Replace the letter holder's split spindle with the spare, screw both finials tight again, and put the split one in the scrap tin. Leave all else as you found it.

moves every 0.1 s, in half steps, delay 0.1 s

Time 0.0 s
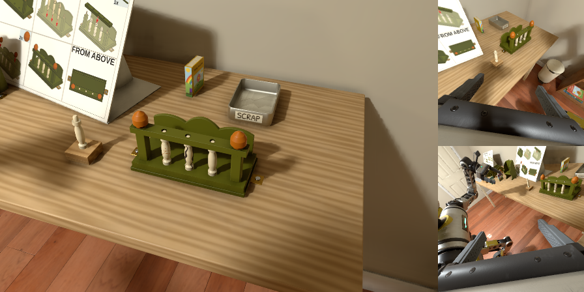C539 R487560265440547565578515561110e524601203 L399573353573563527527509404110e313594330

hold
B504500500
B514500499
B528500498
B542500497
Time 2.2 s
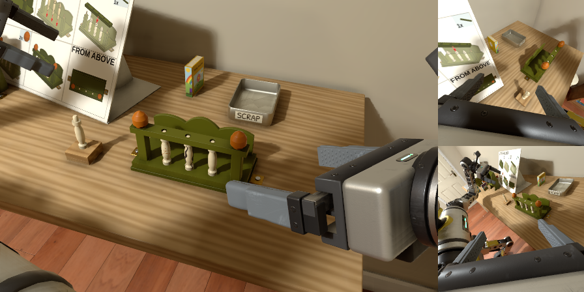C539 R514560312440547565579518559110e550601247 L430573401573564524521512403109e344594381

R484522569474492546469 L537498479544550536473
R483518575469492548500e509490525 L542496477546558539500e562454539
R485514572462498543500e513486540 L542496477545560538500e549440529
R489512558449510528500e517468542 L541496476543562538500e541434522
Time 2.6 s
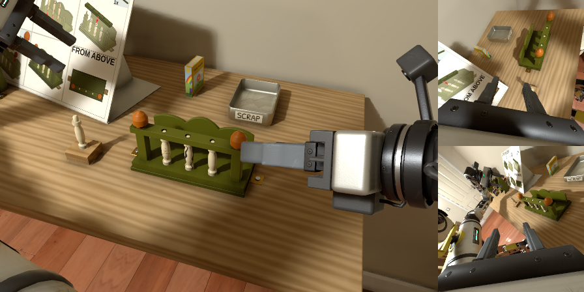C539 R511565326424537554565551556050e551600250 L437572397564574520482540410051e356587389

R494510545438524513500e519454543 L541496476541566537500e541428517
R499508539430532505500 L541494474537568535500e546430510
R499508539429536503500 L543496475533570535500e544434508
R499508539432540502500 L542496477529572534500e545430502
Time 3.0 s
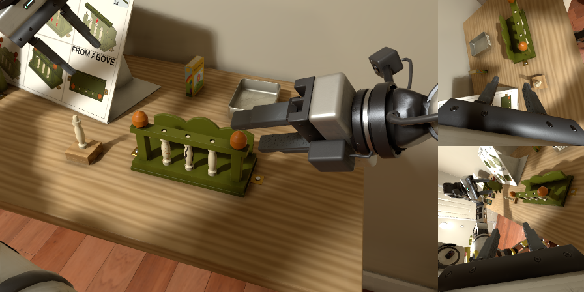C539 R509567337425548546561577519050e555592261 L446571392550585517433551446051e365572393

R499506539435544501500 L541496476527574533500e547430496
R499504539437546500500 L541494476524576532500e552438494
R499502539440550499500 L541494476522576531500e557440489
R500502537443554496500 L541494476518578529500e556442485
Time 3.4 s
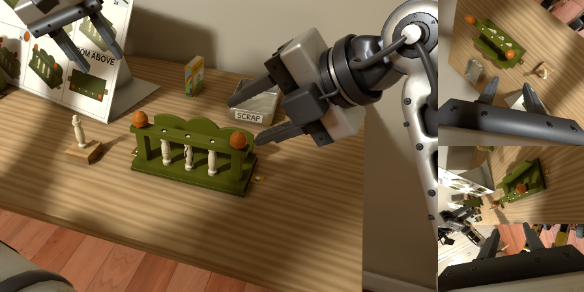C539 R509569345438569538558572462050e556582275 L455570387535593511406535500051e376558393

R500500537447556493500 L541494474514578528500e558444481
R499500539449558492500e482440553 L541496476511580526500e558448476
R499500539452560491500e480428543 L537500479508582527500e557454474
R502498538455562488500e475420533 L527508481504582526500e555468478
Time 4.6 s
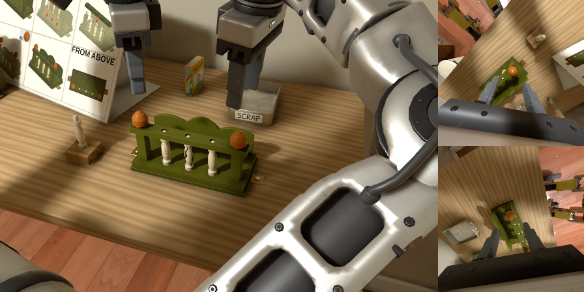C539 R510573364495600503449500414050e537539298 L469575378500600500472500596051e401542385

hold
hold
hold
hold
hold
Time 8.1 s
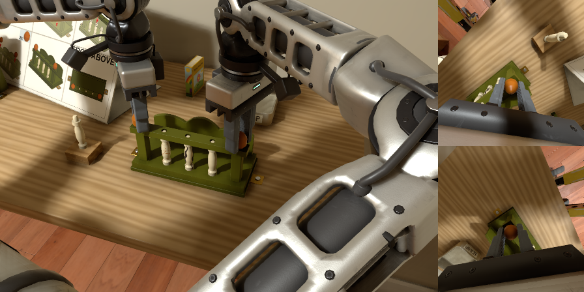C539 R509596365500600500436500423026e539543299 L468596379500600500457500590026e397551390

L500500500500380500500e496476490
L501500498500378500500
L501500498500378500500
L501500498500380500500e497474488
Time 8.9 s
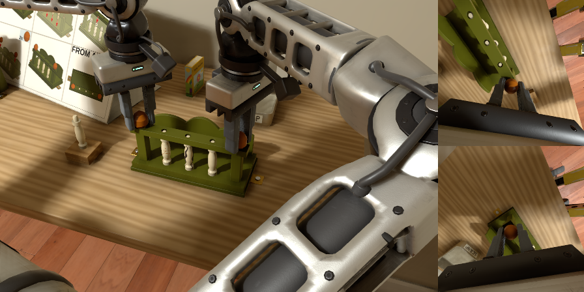C539 R509596365500600500436500423026e539543299 L467596379500600500420500440026e396541385

L503500499500380500500
L503500499501380498500e501470481
R498500499500492500500 L503500499501380498500
R498500499500452500500 L502500501500380500500
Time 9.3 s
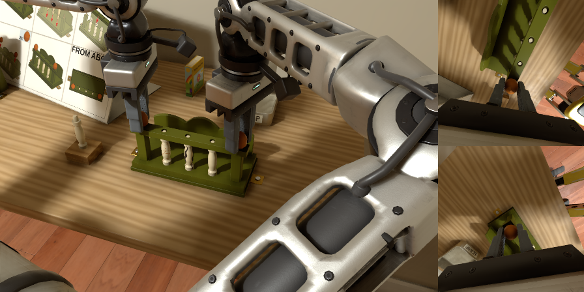C539 R509596365500600500436500423026e539543299 L467596379500600500496500400026e396535381

R498500499500406500500 L502500501500380500500e505468472
R499500497499384502500 L502500501502380501500
R499500497499378502500 L502500501502380501500
R498500499500378500500 L502500501502378501500
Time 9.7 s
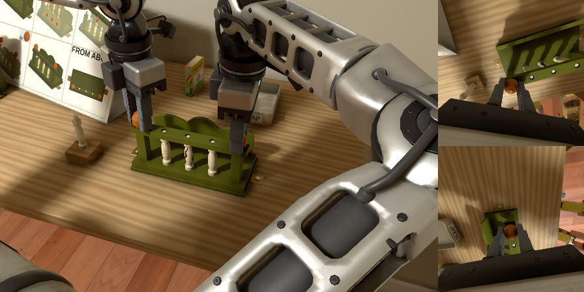C539 R509595365500600500487500401026e540546300 L467596379500600499575500434026e397528376

R498500499500378500500e505514504 L502500501502378501500e511466463
R498500499500378500500 L502500501502380501500e509472467
R500500500500378500500 L502500501502380501500e507482477
R500500500498378499500 L499500502500380500500e504492491
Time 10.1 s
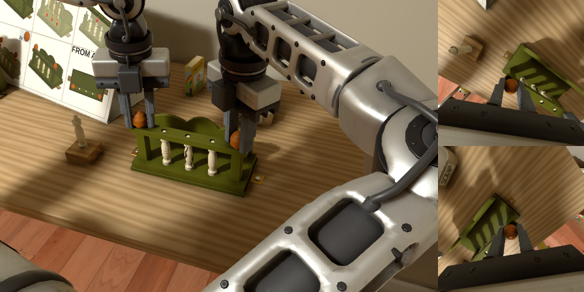C539 R509595365500600501569500427026e541549301 L468596379500600500598500517026e399522369

R500500500498378499500 L499500502500388500511e499500502
R500500500500378500500 L499500502500428500500e498506506
R500500500500380500500 L500500500500482500500
R500500500500380500500 L501500498500546500500
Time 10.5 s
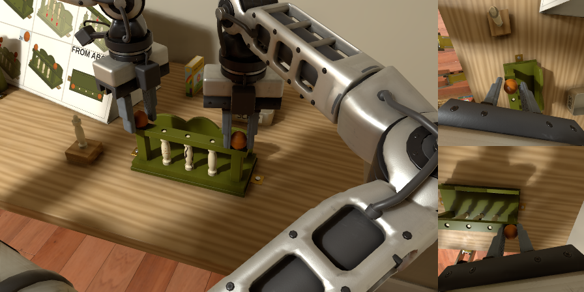C539 R509595365500600500600500509026e542553302 L468596379500600500560500580037e399522369

R500500500500380500500 L500498500500594500500
R498500499500378500500 L500500500500616500500
R498500499500378500500e501508503 L500500500500620500500
R498500499500380500500 L500500500500620500500
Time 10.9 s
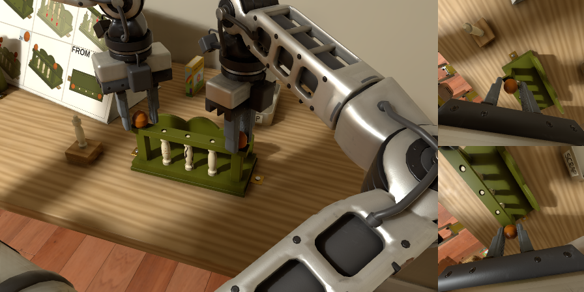C539 R510595365500600500556500583026e543557303 L468595379500600500593500536037e397526374

R498500499500380500500e500498500 L500500500500620500500
R498500499500378500500e499492497 L500500500500620500500
R498500499500378500500 L498500499500620500500
R500500500500380500500 L500500500500620500500e499526519
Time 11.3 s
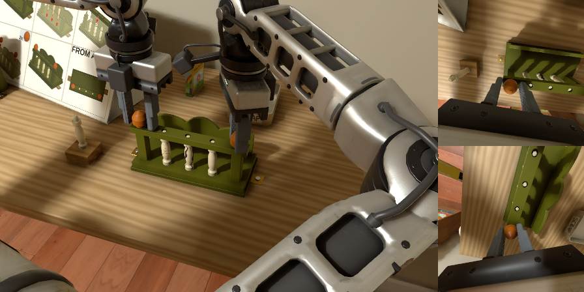C539 R510595365500600500471500596026e543557303 L468595379500600500587500450037e396533380

R498500499500380500500e500500500 L500500500500622500500
R500500500500380500500e499490497 L500500500500622500500
R500500500500388500511 L500502500500620500500
R501500498500428500500 L500500500500620500500
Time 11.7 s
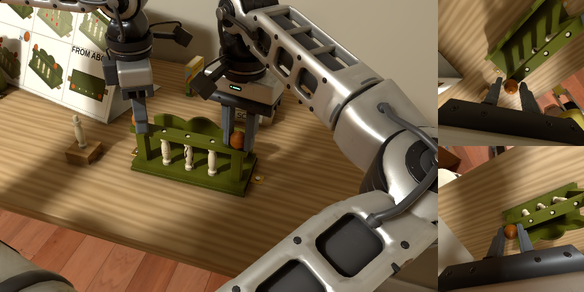C539 R509595365500600500407500538026e543557303 L468595379500600500515500401037e396539384

R501500498500480500500 L500500500500620500500
R500500500500544500500 L500500500500620500500e502522510
R500500500500586500500 L501502498500612500500
R500498500500568500500 L500500500500570500500
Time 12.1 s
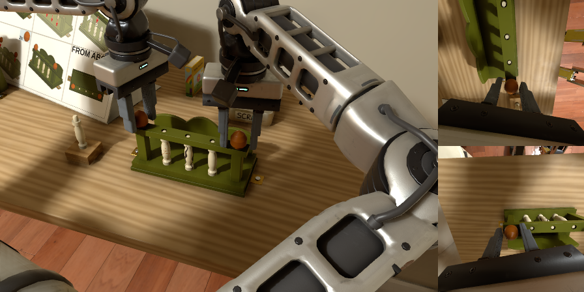C539 R509595365500600500402500521037e543557303 L468595379500600500433500426037e396544387

R500498500500528500500 L500500500499526502500
L500500500
L500500500500500500500
R500502500500506500500 L500500500500508500500
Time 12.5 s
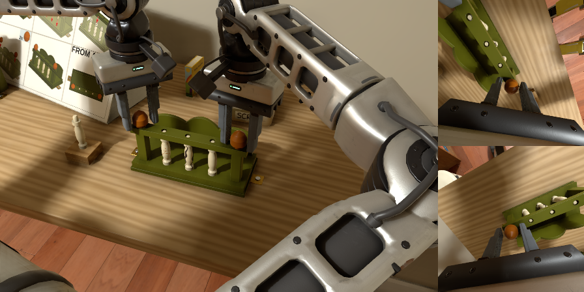C539 R510595365500600500413500549037e543557303 L468595379500600500413500451037e397546388

R500502500500548500500e499490497 L500500500500548500500
R500500500500594500500 L500500500500594500500
R500498500500616500500 L500500500500616500500
R500500500500620500500e496482494 L500500500500620500500e501518507
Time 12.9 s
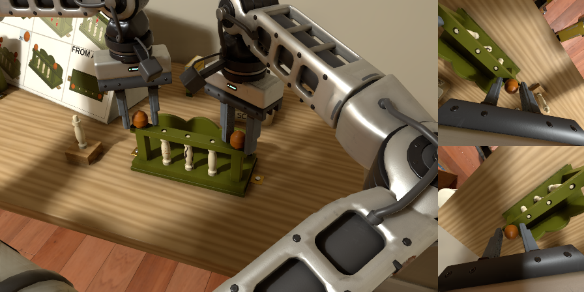C539 R510595365500600500435500576037e543555303 L468595379500600500401500484037e397548389

R500500500500620500500 L500500500500620500500
R498498499500620500500 L500500500500620500500
R500500500500620500500 L500502500499620502500
R499500502500622500500e494480493 L500500500499612502463e505514504
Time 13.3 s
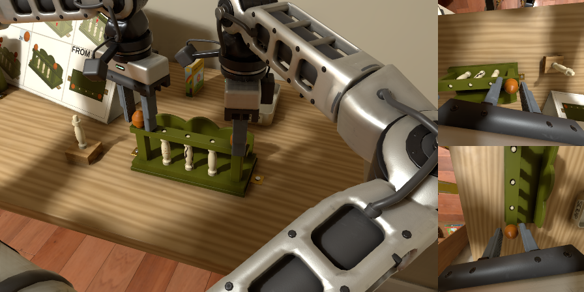C539 R509595365500600500518500598037e542552302 L468595379500600500425500566037e398553391

R500500500500622500500 L500500500500572500500
R500498500500620500500 L500500500500518500500
R500500500500620500500 L500500500500454500500
R500500500500620500500 L500500500500406500500
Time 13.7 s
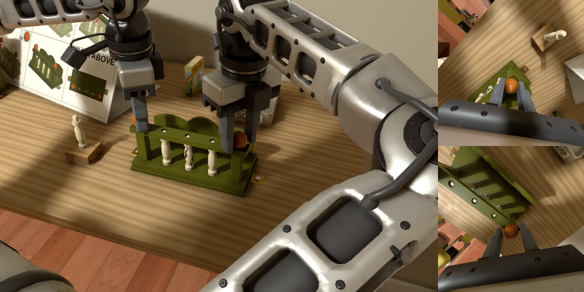C539 R509595365500600500588500548037e541548301 L468595379500600500468500595026e398555391

R500500500501620498500e490476492 L500500500500384500500
R500500500501620498500 L500500500500380500500e495476491
R500500500500620500500 L500500500500380500500
R500500500500620500500 L501500498500380500500
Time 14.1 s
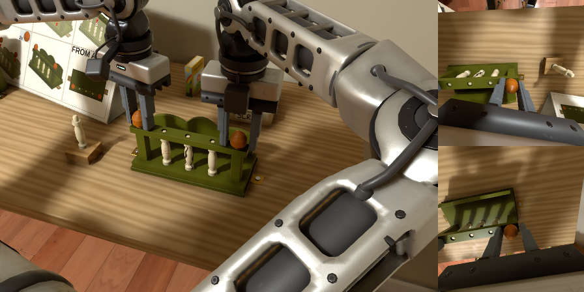C539 R509595365500600500592500462037e539543299 L468595379500600500411500545026e397551390

R500500500500620500500 L501500498500380500500
R500500500500620500500e488474493 L501500498500380500500e496474490
R500500500500620500500 L501500498500378500500
R500500500500620500500 L501500498500378500500
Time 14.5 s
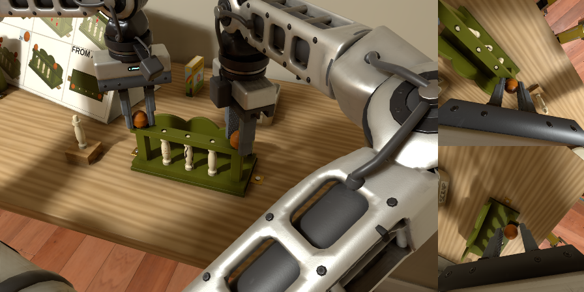C539 R509595365500600500529500404037e537539298 L467595379500600500409500459026e396547388

R500500500500622500500 L503500499500380500500
R500500500500614500463 L503500499500380500500e500472485
R500500500500570500500 L503500499500380500500
R502500501500518500500 L503500499500380500500
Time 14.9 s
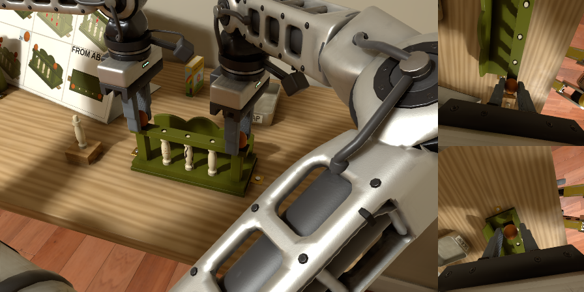C539 R509595365500600500445500416029e534534297 L467595379500600500475500403026e396542386

R501500498500454500500 L502500501500380500500
R501500498500406500500e513516501 L502500501502380501500e502468479
R501500498500384500500 L502500501502380501500
R501500498500378500500 L502500501502378501500
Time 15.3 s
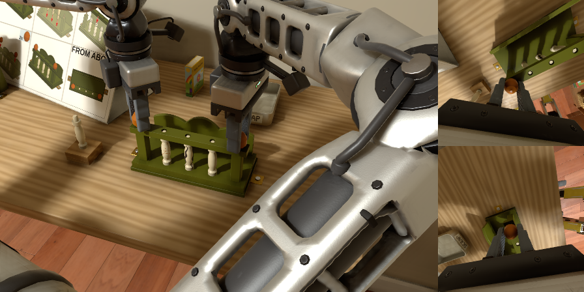C539 R509595365500600500466500406026e534535298 L467595379500600500559500419026e396536382

R503500499500378500500 L502500501502378501500e505468474
R503500499500380500500 L502500501502380501500
R502500501500380500500 L501500503502380501500
R502500501500380500500e509518504 L501500503500380500500
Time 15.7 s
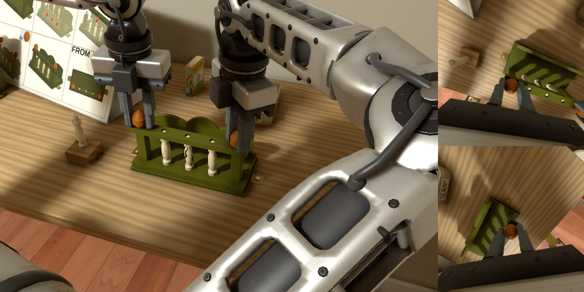C539 R509595365500600500561500421026e539542299 L468595379500600500600500506026e397528376

R502500501500380500500 L499500502500380500500
R502500501500380500500 L499500502500388500511e511468463
R500500500500380500500 L499500502502428501500
R500500500500380500500 L499500502501482503500
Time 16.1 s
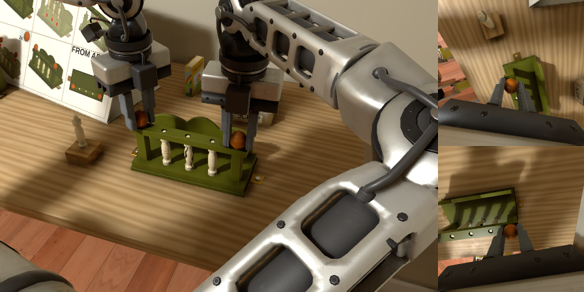C539 R509595365500600500599500486026e540545300 L468595379501600500568500573026e398523371

R499500502500378500500e505514504 L500500500499546502500
R499500502500378500500 L501500498500594500500
R499500502500380500500 L500500500500616500500
R497500501502380501500 L500500500500620500500
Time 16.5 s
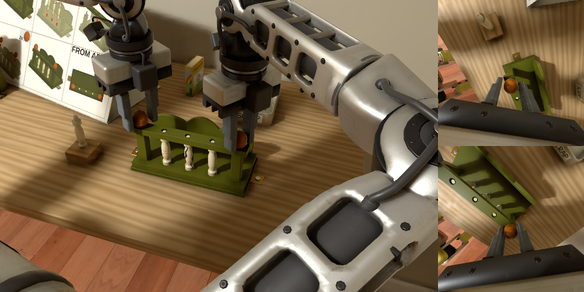C539 R510595365500600500573500569026e541549301 L468595379500600500583500555037e398525372

R498500499502380501500 L500500500498620499500
R498500499500378500500e503512503 L500500500500620500500
R498500499500378500500 L499500502500620500500
R498500499500380500500 L498500499500620500500e499524519
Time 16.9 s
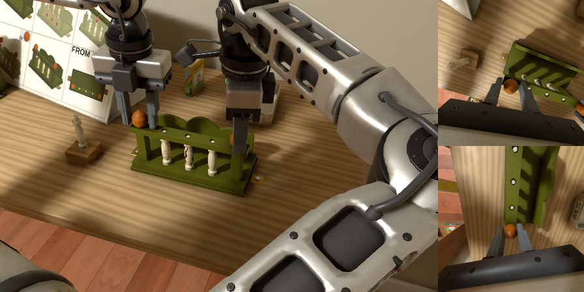C539 R510595365500600500482500598026e542554302 L468595379500600500592500460037e396534380

R498500499497380501500 L500500500500620500500
R498500499498378499500 L501500498500622500500
R499500497500378500500 L500502500500620500500
R499500497500388500500e501508503 L500500500500612500500
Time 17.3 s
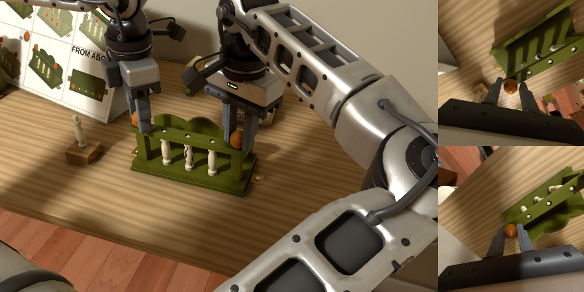C539 R510595365500600500412500547026e543557303 L468595379500600500526500403037e396540385

R499500497498430499500 L500500500500572500500
R499500497498474499500
hold
hold
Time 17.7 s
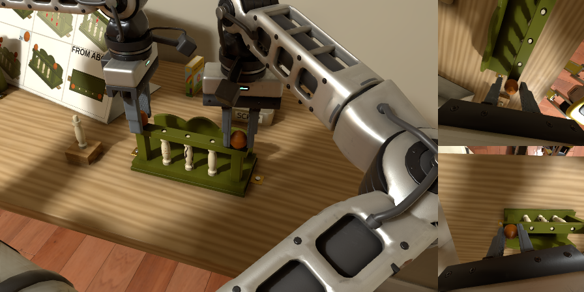C539 R509595365500600500400500507026e543558304 L468595379500600500484500401037e396542386

hold
hold
L499500497
hold
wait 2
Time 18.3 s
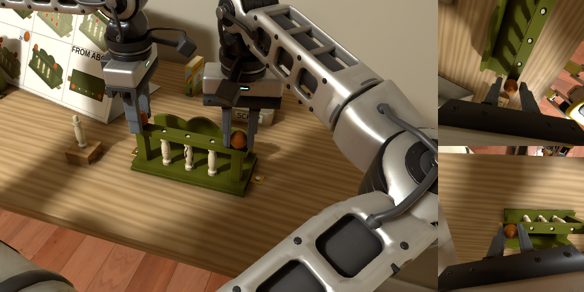C539 R509595365500600500400500507026e543558304 L468595379500600500484500401037e396542386

R499500497500500500511 L500498500500550500500e501504503
R499500497500508500500 L500498500500600500500
R501500498500550500500 L500500500500618500500
R502500501498596499500 L500502500500620500500
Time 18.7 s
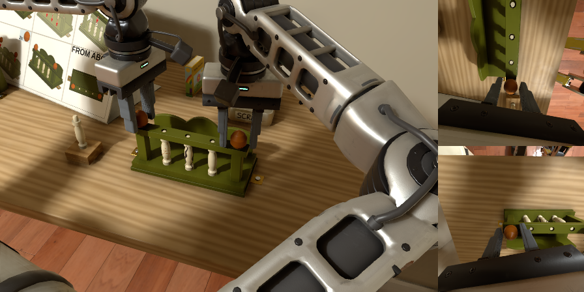C539 R509595365500600501401500513037e543558303 L468595379500600500441500419037e396543387

R500500500498616499500 L500500500500620500500e505520509
R500500500500620500500 L500500500500620500500
R500500500500620500500e497480492 L500500500500620500500
R500500500500620500500 L500500500499622502500
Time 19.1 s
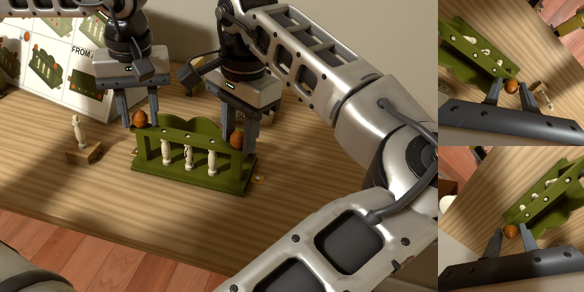C539 R509595365500600500444500583037e543556303 L468595379501600500400501494037e397548389

R500500500500620500500 L498500499500620500500
R500500500502622501500 L500500500500612500463e502514505
R500500500500622500500 L500500500500572500500
R500498500500620500500 L501500498500518500500
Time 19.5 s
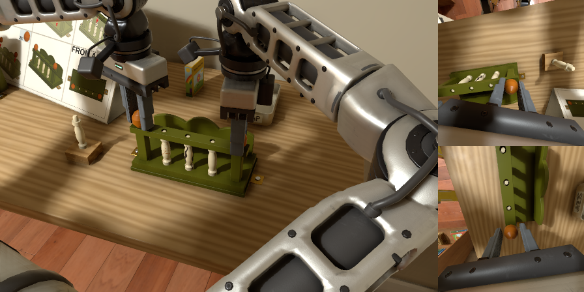C539 R509595365500600500529500596037e542552302 L468595379500600500428500570026e397553391

R500500500500620500500e494480493 L501500498500454500500
R500500500500620500500 L501500498500406500500
R500500500500620500500 L501500498500384500500
R500500500500620500500 L501500498500380500500
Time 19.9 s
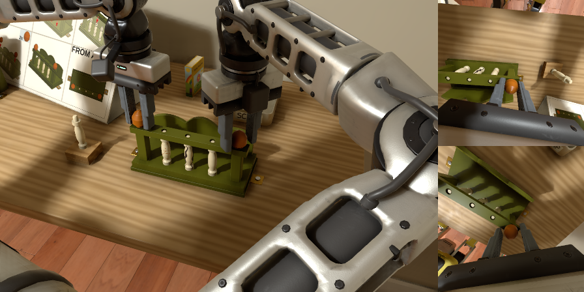C539 R509595365500600500593500538037e541548301 L468595379500600500406500535026e397552390

R500500500500620500500e492476492 L501500498500380500500e496474490
R500500500500620500500 L501500498500380500500
R500498500501620498500 L501500498500380500500
R500500500500620500500 L501500498500380500500
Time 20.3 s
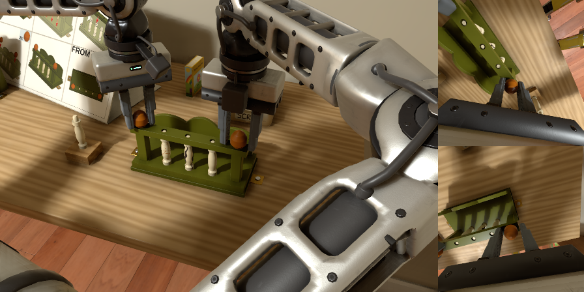C539 R510595365500600500588500452037e539544299 L468595379500600500414500449026e396547388

R500500500500620500500 L501500498500378500500e497472486
R501500498500622500500 L501500498500378500500
R500498500500622500500e483472493 L501500498500380500500
R500500500500612500463 L499500497500380500500
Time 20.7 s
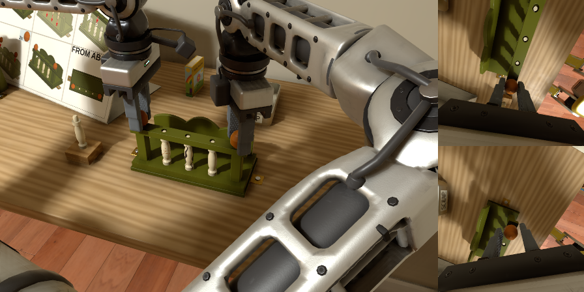C539 R510595365500600500517500402037e537540298 L468595379500600500486500401026e396542386

R500500500500570500500 L499500497500380500500e499470482
R500500500500518500500 L499500497500380500500
R500500500500454500500 L499500497500380500500
R500500500500406500500 L499500497500380500500e503470477
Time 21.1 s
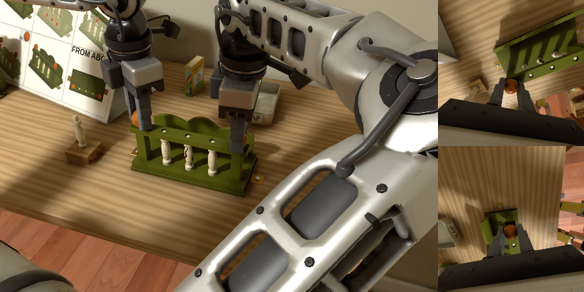C539 R509595365500600500481500402026e535536298 L468595379500600500568500426026e396536382

R500500500500384500500 L499500497500380500500
R500500500500380500500 L499500497500380500500
R500500500500380500500 L499500497500380500500e508468471
R500500500500380500500 L501500498500380500500
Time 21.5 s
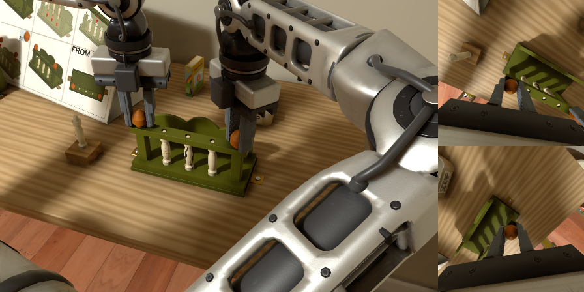C539 R509595365500600500561500421026e538541299 L468595379500600500600500506026e396530378

R500500500500378500500e507516503 L501500498500380500500
R500500500500378500500 L501500498500388500511
R500500500500380500500 L501500498500428500500
R500500500500380500500 L500500500500480500500
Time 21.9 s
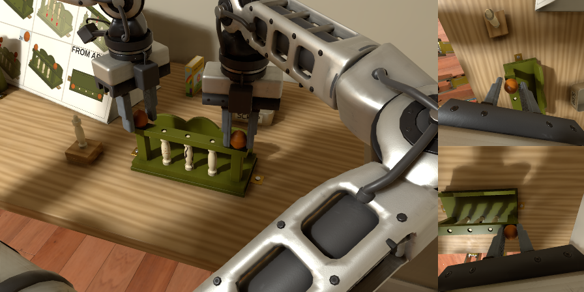C539 R509595365500600500600500498026e540545300 L468595379500600500563500577037e398524371

R500500500500380500500 L500500500500546500500
R500500500500380500500e506514502 L500500500500596500500
R500500500500380500500 L499500502500616500500
R500500500500380500500 L498500499500620500500e493528527
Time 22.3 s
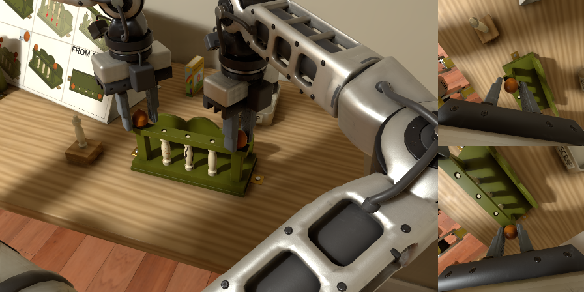C539 R509595365500600500565500576026e541549301 L468595379500600500589500545037e397525373

R500500500500378500500 L500500500500620500500
R500500500500378500500 L500500500500620500500
R500500500500380500500e503512503 L500500500500620500500
R500500500500380500500 L500500500500620500500
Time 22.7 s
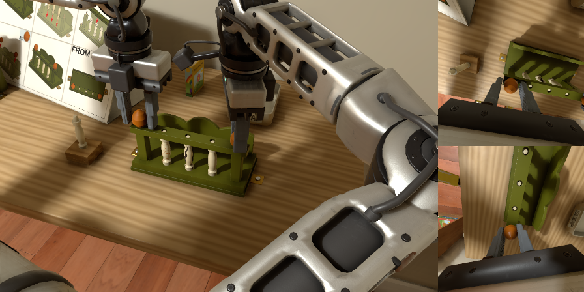C539 R509595365500600500481500598026e542553302 L468595379500600500591500460037e396532379

R500500500500380500500 L500502500500620500500e500526520
R500500500500380500500 L500502500500620500500
R500500500500380500500 L500500500500620500500
R500500500500386500500 L500500500500612500500
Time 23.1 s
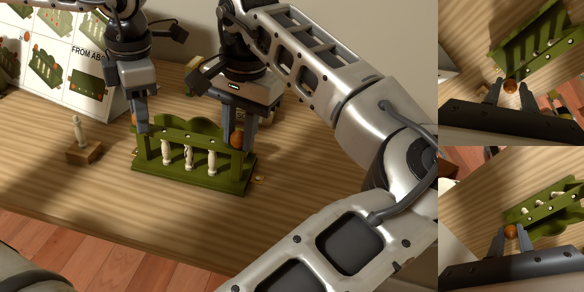C539 R509595365500600500412500548026e543556303 L468595379500600500526500404037e396538384

R500500500500428500500 L500500500500572500500
R500500500500474500500 L500500500
hold
hold
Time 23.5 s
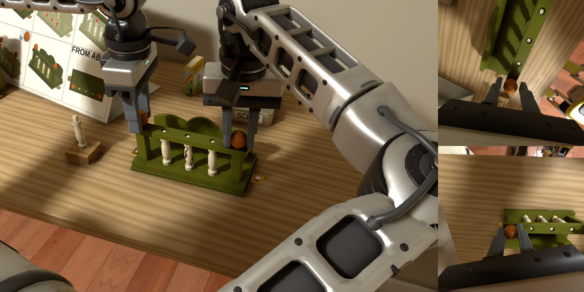C539 R509595365500600500400500507026e543558304 L468595379500600500484500401037e396542386

R500500500500500500511 L500500500500548500500e502504501
R500500500500508500500e499492497 L500500500500598500500
R500500500500550500500e498484495 L500500500500620500500
R500498500500594500500 L500500500500620500500
